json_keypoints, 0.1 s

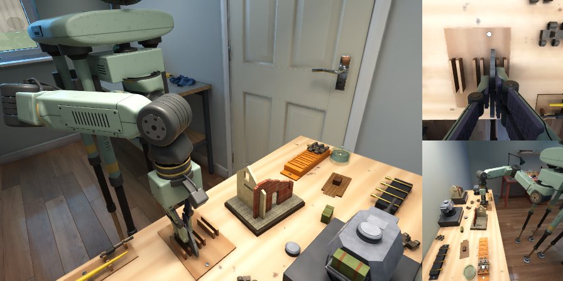R 657 -206 61, 0 0 -100, -12 -99 0, 6. Camera 961 -397 444, -64 61 -46, 71 70 -7
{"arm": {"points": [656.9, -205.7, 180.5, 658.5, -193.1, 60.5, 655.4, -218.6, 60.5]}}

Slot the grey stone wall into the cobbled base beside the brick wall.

{"arm": {"points": [656.9, -205.7, 182.9, 658.5, -192.9, 62.9, 655.4, -218.7, 62.9]}}
